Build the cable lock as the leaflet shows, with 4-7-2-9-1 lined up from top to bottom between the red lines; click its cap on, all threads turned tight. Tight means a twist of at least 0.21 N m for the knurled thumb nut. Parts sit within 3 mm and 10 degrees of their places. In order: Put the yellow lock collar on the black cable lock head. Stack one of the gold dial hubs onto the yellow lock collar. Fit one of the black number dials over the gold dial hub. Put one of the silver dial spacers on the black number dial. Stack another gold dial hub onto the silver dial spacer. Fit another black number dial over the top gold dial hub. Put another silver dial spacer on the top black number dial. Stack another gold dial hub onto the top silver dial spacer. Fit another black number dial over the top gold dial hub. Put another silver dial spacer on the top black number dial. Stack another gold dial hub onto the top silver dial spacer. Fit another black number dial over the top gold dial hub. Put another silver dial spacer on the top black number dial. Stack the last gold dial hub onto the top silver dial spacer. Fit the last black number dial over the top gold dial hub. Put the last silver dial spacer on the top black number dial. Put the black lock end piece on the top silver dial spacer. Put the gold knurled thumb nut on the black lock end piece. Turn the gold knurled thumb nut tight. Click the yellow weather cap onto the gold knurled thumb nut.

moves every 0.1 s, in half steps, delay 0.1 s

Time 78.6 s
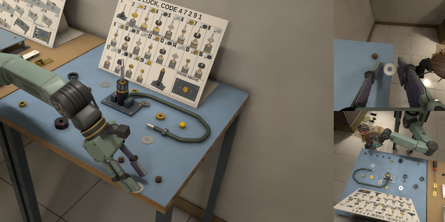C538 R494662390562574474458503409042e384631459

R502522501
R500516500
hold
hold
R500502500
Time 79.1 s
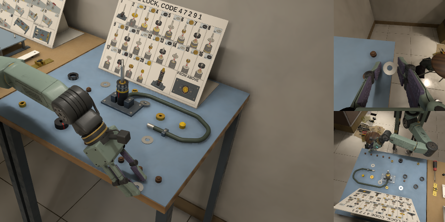C538 R495666390562574474458503409042e384633459

hold
hold
R500502500500500500490
hold
hold
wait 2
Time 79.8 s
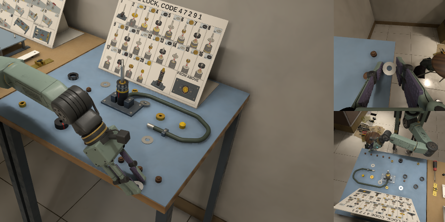C538 R494666391562574474458503409033e384633459

hold
R506484506
R508462517
R505442542
R499430569500498500500
R488430593
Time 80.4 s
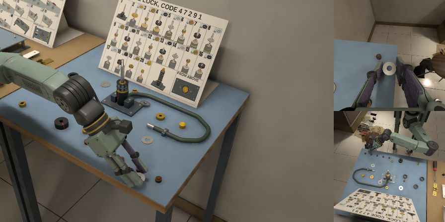C538 R495657397562574474458503409033e381629459

R480436605500498500500
R478442611500498500500
R476442614500496500500
R474444613
R474444613
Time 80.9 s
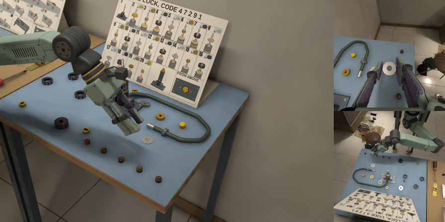C538 R489640427562574475461503408033e368628458

R476444614500496500500
R475442616
R475444616
R476450614502498501500
R479464606502496501500
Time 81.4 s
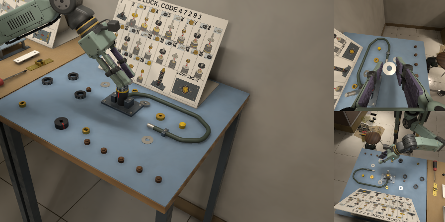C538 R482624458563574476462502408033e367624457

R482478591
R490492565
R495500540
R499502519
hold
